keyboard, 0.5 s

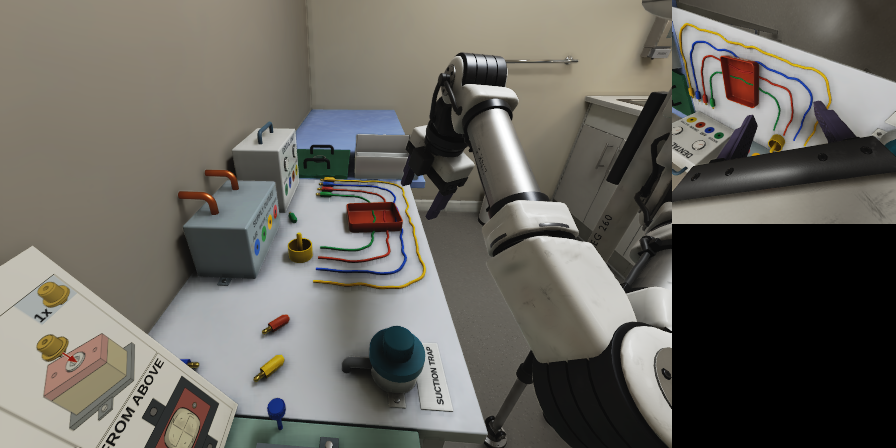R 157 258 524, -11 92 37, 40 38 -84, 80. Camera 438, -1 52 85, 100 1 0

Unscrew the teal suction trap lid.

> a44 f30 s114 k18 e22 j13
